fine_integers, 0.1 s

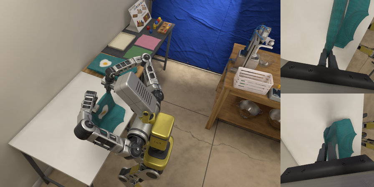R 421 -212 224, 17 -1 -99, -98 6 -17, 6. L 438 32 224, 17 -1 -99, -98 6 -17, 7. Base. Camera -155 751 1385, 21 -65 -73, -93 -35 4
42060,-21217,22398,-20667,22044,-1863,631,43750,3247,22434,-20654,22045,-1891,723,0,0,0

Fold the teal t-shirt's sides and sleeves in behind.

44195,-21363,20551,-20499,21968,-2099,642,45844,3100,20501,-20481,21991,-2070,665,0,-2,-2
